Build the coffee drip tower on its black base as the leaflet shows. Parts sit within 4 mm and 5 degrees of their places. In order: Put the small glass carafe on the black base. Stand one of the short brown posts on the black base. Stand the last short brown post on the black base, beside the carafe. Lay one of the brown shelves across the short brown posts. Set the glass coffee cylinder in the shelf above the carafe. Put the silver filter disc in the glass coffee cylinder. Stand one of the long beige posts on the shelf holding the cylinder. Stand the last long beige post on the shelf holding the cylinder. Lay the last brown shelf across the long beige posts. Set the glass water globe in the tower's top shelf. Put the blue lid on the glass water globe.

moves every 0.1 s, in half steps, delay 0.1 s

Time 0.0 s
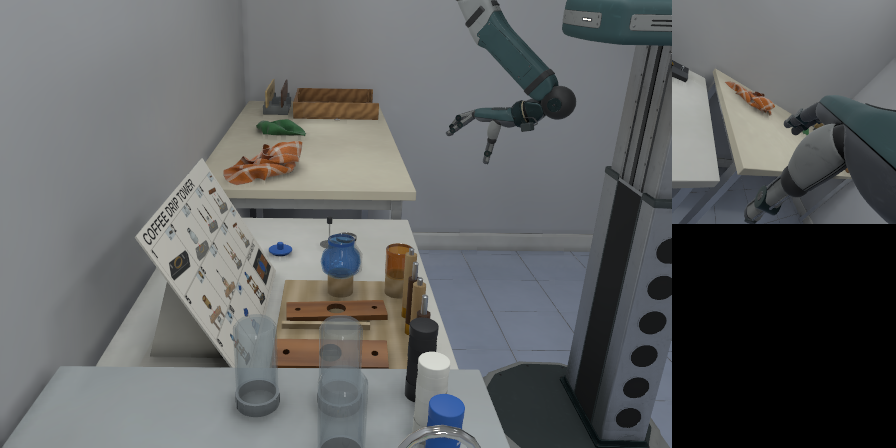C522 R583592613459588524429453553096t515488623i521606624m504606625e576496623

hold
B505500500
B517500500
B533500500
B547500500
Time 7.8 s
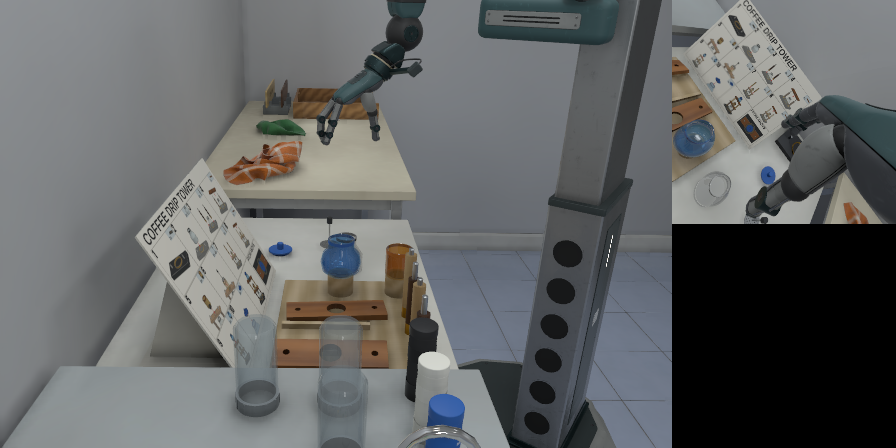C522 R507574551500600500404500471096t515492624i524603625m506603625e542433566

R500542500e499542498
R500552500e496552500
R500554500e495554498
R500548500e497548499
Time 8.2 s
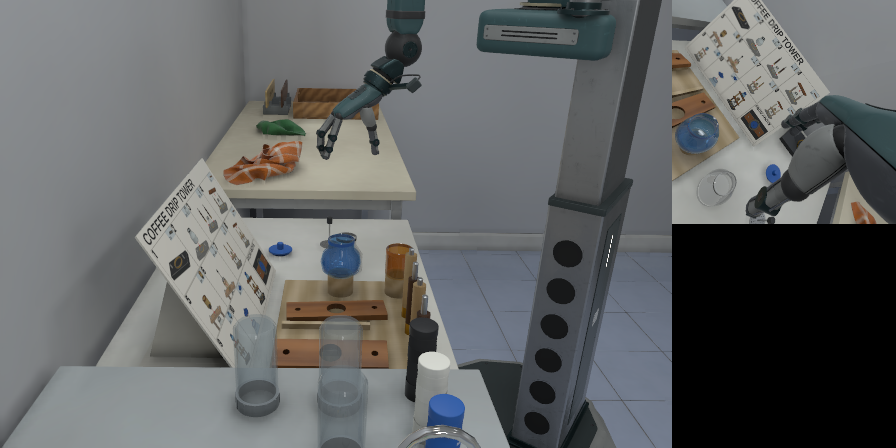C522 R507582551500600500404500471096t515492624i524603625m506603625e542442566

R500542500e500542500
R503540501e500542500
R503540501e500540500
R500538500e503538501
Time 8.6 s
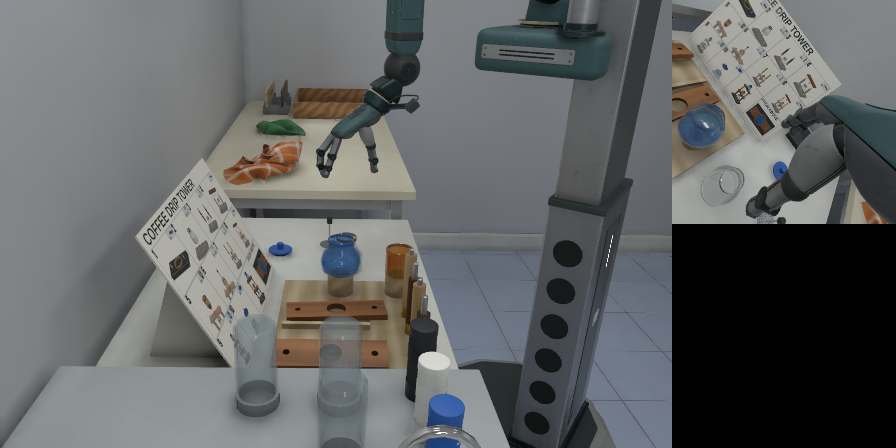C522 R507592551500600500404500471096t515492624i524603625m506603625e541451566

R500542500e500544500
R500542500e500542500
R500542500e500542500
R500540500e501540502
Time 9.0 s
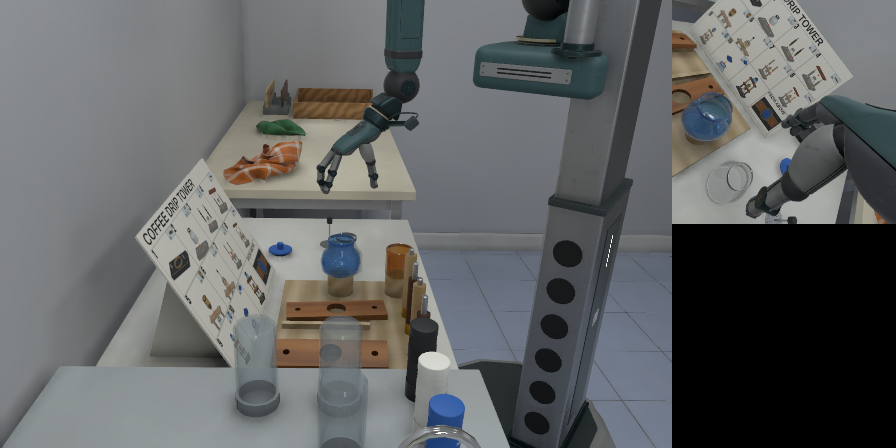C522 R507600551500600500404500471096t515492624i524603625m506603625e541460566

R500540500e501540502
R500540500e500542500
R500540500e500540500
R500540500e500540500
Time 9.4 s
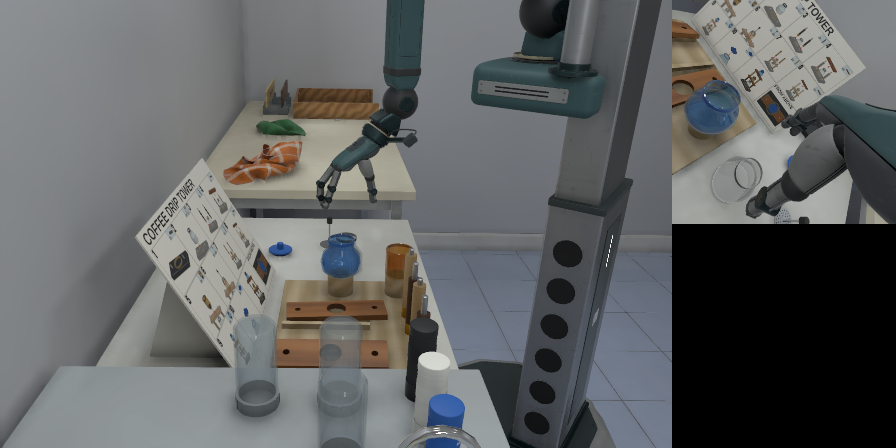C522 R507609551500600500404500471096t515492624i524603625m506603625e541469566

R500540500e501540502
R501534502e505534502
R501524502e508524503
hold
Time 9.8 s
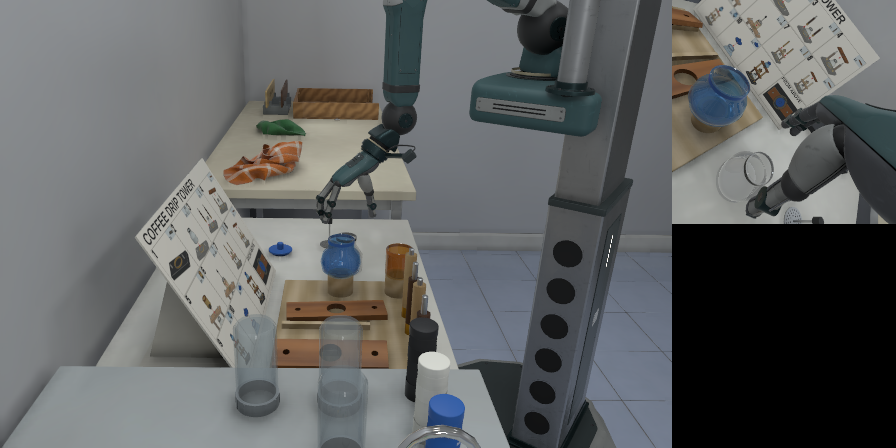C522 R507617551500600500404500471096t515492624i524603625m506603625e542477566

hold
hold
hold
hold
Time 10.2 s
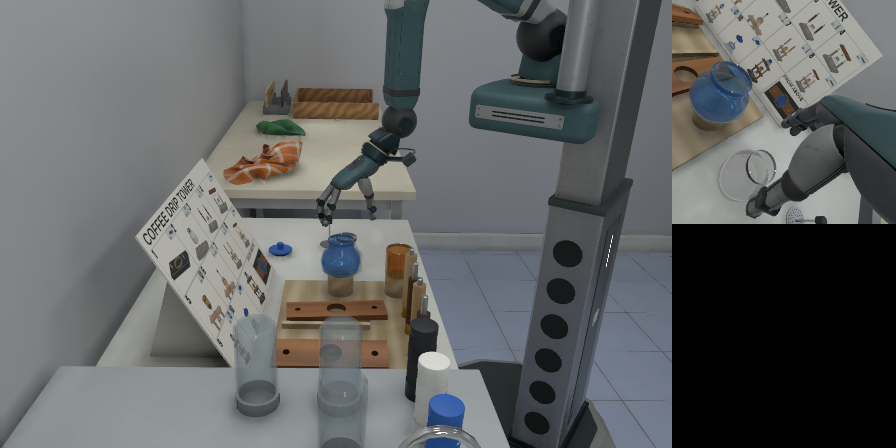C522 R507619552500600500404500471096t515492624i524603625m506603625e542478566

hold
E514503
E541509
E576518
E606525
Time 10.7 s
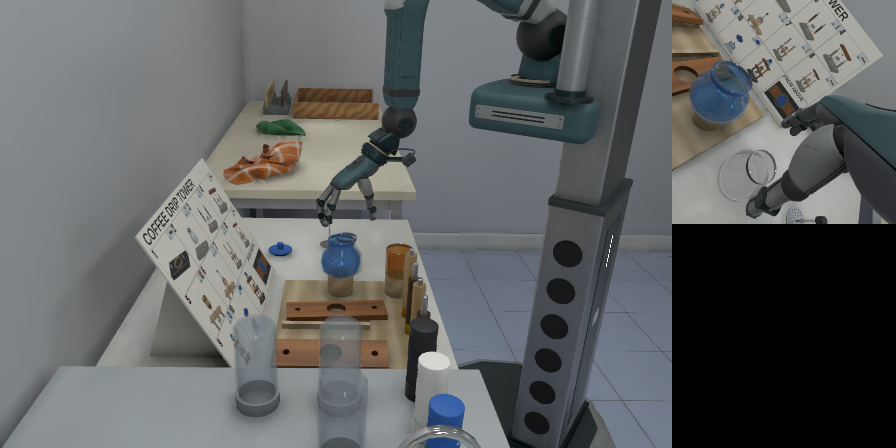C522 R507619552500600500404500471096t515492624i524603625m506603625e542478566

E623529
E621528
E602523
E568515
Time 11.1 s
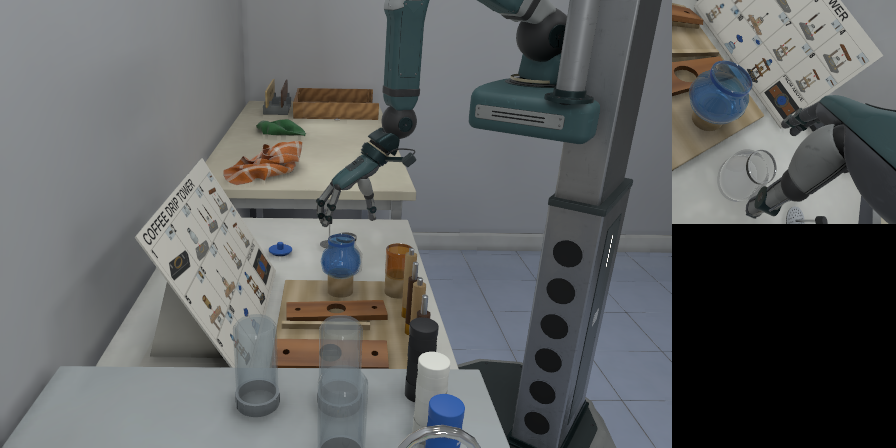C522 R507619552500600500404500471096t515492624i524603625m506603625e542478566

hold
hold
hold
hold
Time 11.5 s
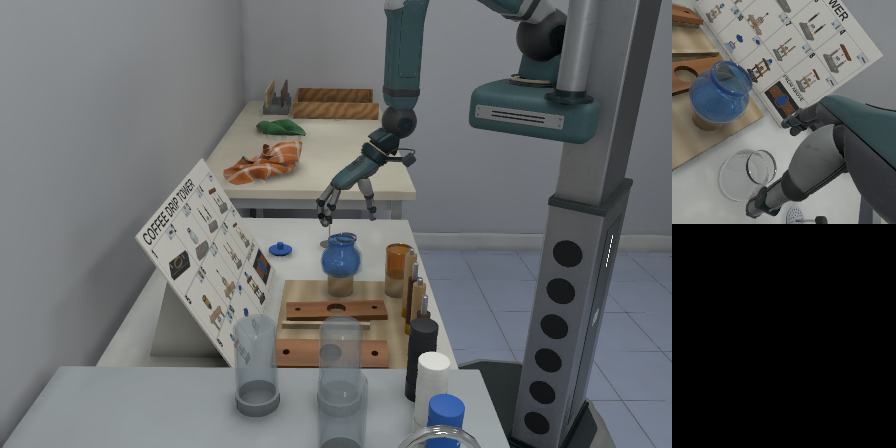C522 R507619552500600500404500471096t515492624i524603625m506603625e542478566

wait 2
R498518501500502500500t500503501i500498500m500496500
R494536505t500506501i500499500m500498500
R494554505500502500500t500515502i500495501m500494500
R494564505t500504501i500499500m500498500
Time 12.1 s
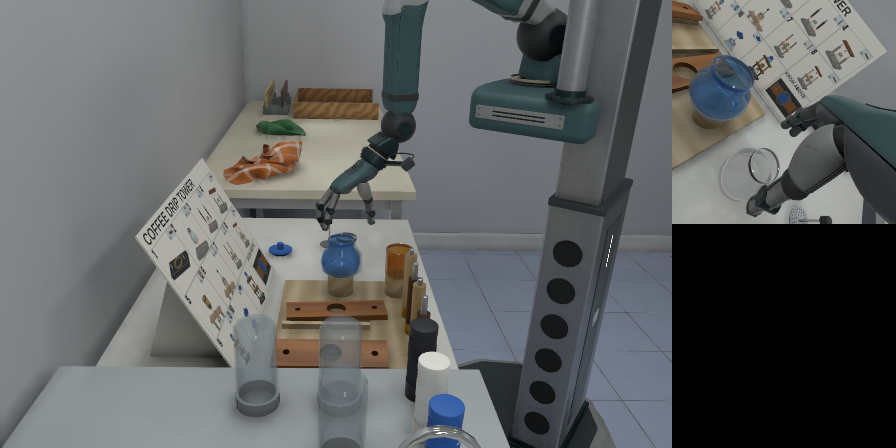C522 R506622552500600500404500472091t515494624i524601626m506600625e540482566

R499568502t500497500i500498500m500499500
R499562502
R500550500
R500534500
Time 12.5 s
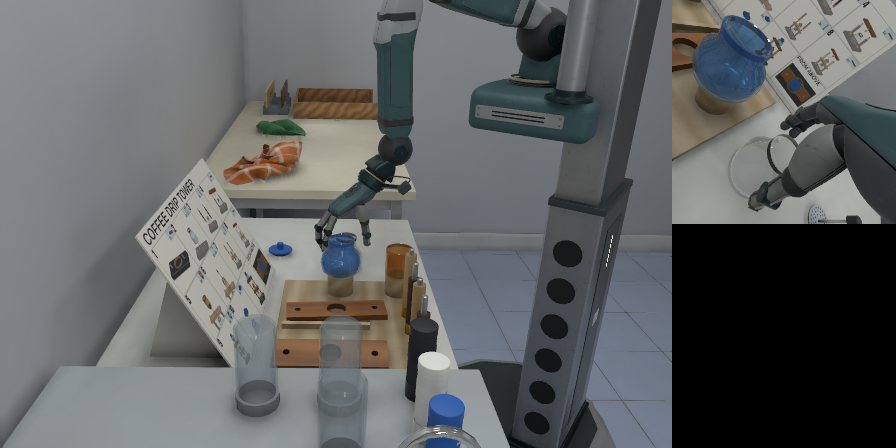C522 R505636552500600500404500472087t515496625i524599626m506598625e535495565

R502518501
hold
hold
hold
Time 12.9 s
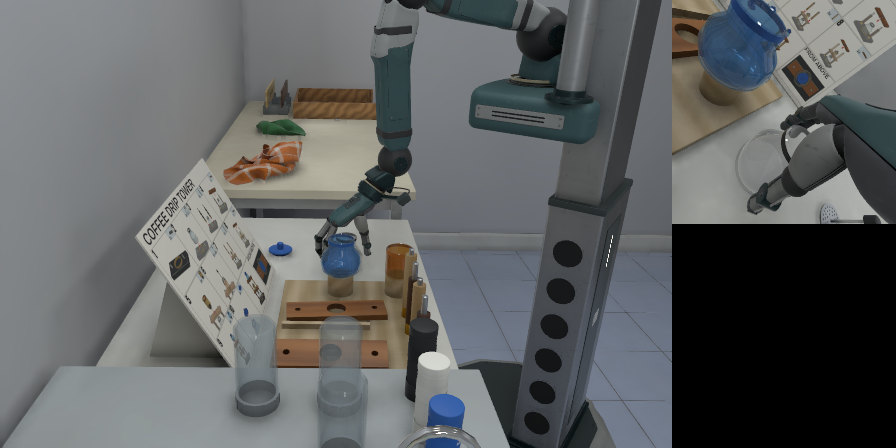C522 R505640552500600500404500472089t515495625i524599626m506598625e533500564

Rt500503500i500496500m500495500
hold
R500500500i500496500m500495500
Rt500502500i500496500m500495500
Rt500502500m500495500
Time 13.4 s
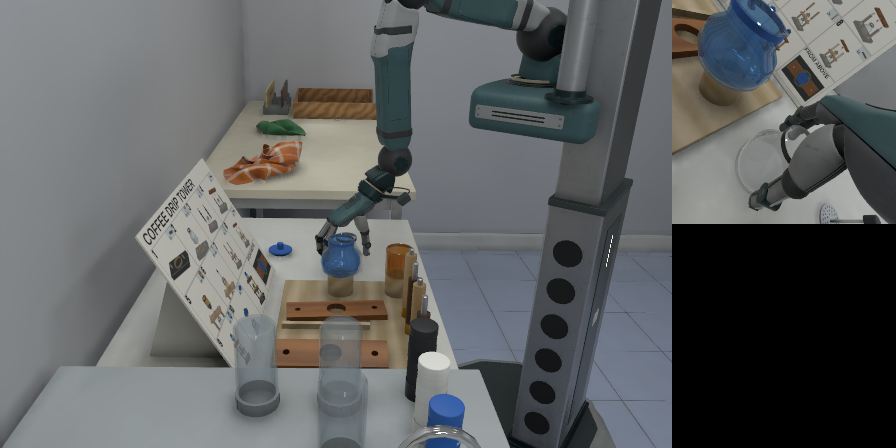C522 R505640552500600500404500472081t515498625i524594626m506594625e533499564

Rt500502500i500496500m500495500
Rt500502499i500496500m500495500
Rt500502500m501495500
Rt500503500i500496500m501500500
